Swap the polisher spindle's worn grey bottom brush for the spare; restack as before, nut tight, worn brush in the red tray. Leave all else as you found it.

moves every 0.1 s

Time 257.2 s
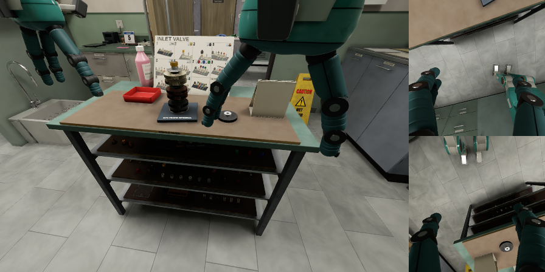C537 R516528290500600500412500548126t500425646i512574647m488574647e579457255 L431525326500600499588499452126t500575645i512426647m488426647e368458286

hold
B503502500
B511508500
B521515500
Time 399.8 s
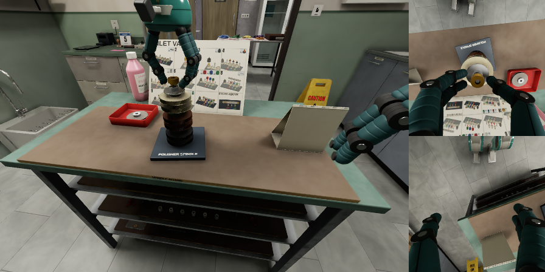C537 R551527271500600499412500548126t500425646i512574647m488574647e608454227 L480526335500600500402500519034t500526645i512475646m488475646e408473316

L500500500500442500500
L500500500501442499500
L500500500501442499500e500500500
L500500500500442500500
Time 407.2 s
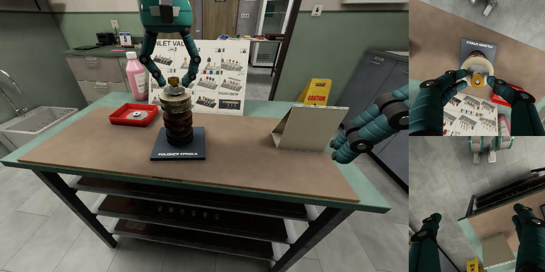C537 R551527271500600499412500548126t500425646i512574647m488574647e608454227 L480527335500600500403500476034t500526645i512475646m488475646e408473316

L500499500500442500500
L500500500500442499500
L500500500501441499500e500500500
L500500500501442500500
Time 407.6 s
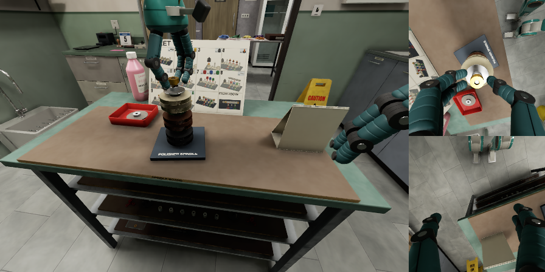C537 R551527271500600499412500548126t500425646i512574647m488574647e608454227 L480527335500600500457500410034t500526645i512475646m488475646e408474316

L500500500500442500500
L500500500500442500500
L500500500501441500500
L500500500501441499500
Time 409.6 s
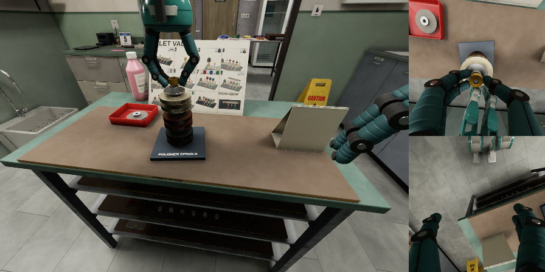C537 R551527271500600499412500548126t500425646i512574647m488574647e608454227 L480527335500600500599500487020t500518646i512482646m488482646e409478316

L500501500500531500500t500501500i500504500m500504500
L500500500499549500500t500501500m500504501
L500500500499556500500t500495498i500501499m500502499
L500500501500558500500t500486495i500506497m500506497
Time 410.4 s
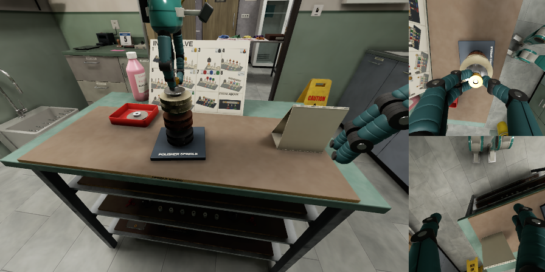C537 R551527271500600500412500548126t500425646i512574647m488574647e608454227 L480527335500600500484500401014t500516645i512484646m488486646e408475316

L502499502500558500500
L502499501499559500500
L502499501499558500500
L503499501500558500500
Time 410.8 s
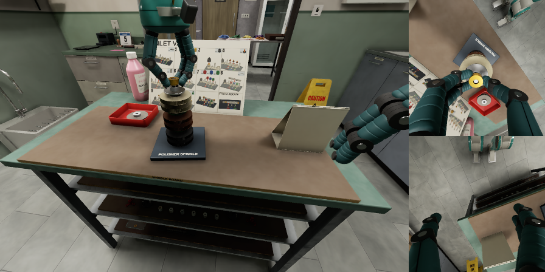C537 R551527271500600499412500548126t500425646i512574647m488574647e608454227 L480527335500600500414500450014t500516645i512485645m488486646e408474316

L503499500500558500500
L503499500500558500500e501494501
L503499499499558500500
L503499499499558500500
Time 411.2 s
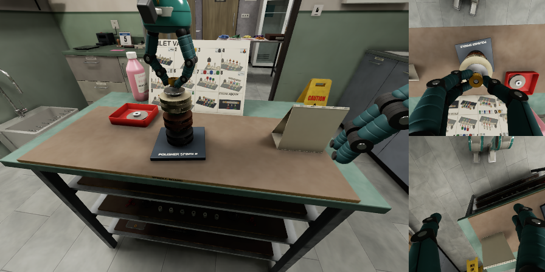C537 R551527271500600499412500548126t500425646i512574647m488574647e608454227 L480527336500600500406500534014t500516645i512485645m488486646e408472316

L502500499499558500500
L502499498499559500500
L502499498500559500500
L501500498500558500500
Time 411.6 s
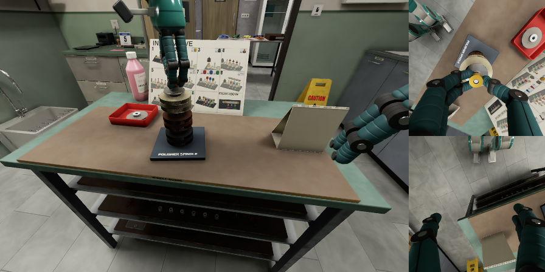C537 R551527271500600499412500548126t500425646i512574647m488574647e608454227 L480527336500600500466500594014t500516645i512485645m488486646e407472316

L501499498499558500500
L501499498499559501500e501495501
L500500498500558501500
L500499498500558500500
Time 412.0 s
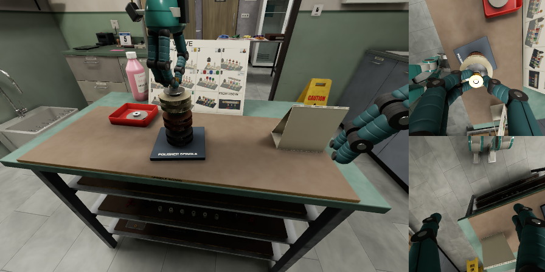C537 R551527271500600499412500548126t500425646i512574647m488574647e608454227 L480527336500600501551499586014t500516645i512485646m488486646e407470316

L500499499499558500500
L500500499499555501500
L499499499500534501500
L499499500500512500500t500486494i500508497m500507497
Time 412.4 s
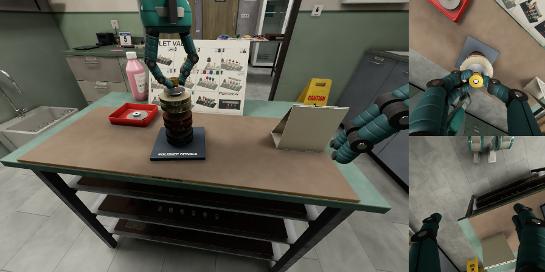C537 R551527271500600499412500548126t500425646i512574647m488574647e608454227 L480527335500600500592500539014t500516645i512485646m488486646e408470316

Lt500485494i500509497
Lt500483493i500511496m500509497
Lt500487495i500509497m500508498
Lt500495498i500503499m500503499
L499500500500498500500t500501500i500499500m500499500
L499500500500495500500t500502500i500498500m500498500
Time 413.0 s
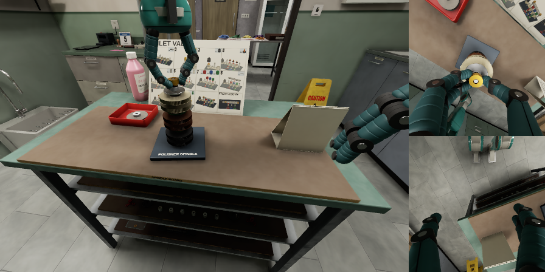C537 R551527271500600500412500548126t500425646i512574647m488574647e608454227 L480527336500600500592500540016t500518645i512484646m488485646e407470316

L499500500500489500500t500503500i500497500m500497500
L500500500500470500500t500504500i500495500m500496500
L500500500501452500500t500507499i500492500m500492500e501499500
L500500500501444500500i500494500
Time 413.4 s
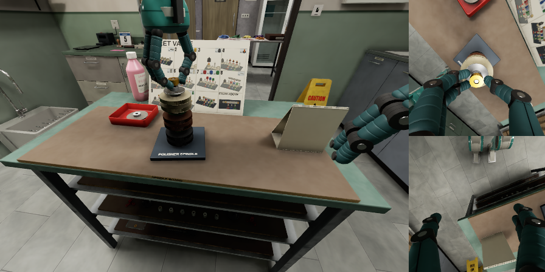C537 R551527271500600499412500548126t500425646i512574647m488574647e608454227 L480527335500600500567500574025t500522645i512479646m488481646e408471316

L500499500500442500500t500504500
L500501499500442499500
L500500500501442499500i500499501
L500500500501442500500m500499500
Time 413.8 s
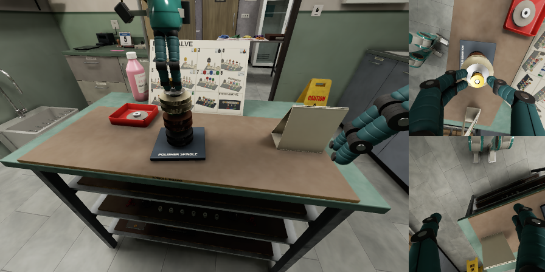C537 R551528271500600499412500548126t500425646i512574647m488574647e608454227 L480527335500600500485500599034t500526645i512475646m488476646e407472316

L501500500500441500500e501500501
L500500500500441499500
L500499500500442499500
L500499500501442500500
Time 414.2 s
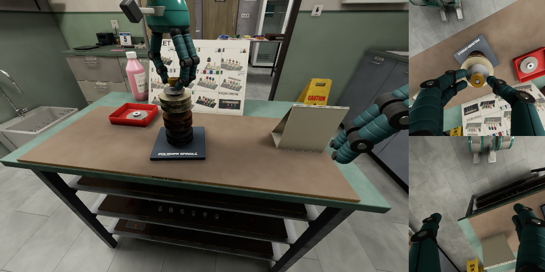C537 R551527271500600499412500548126t500425646i512574647m488574647e608454227 L480527335501600500414501551035t500526645i512475647m488475646e407472316

L500501500500442500500
L500500500500441500500
L500500500501442500500
L500500500501443500500e500500500
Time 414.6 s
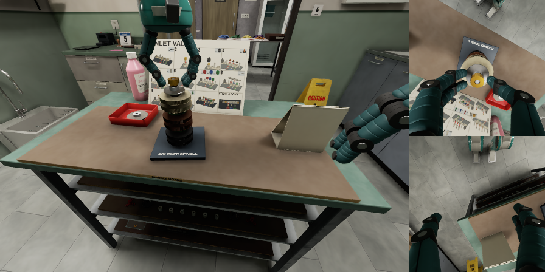C537 R551527271500600499412500548126t500425646i512574647m488574647e608454227 L480527335500600500406500466035t500526645i512475647m488475646e408474316

L500500500501442499500
L500500500501442499500
L500500500500442499500
L500500500500442500500
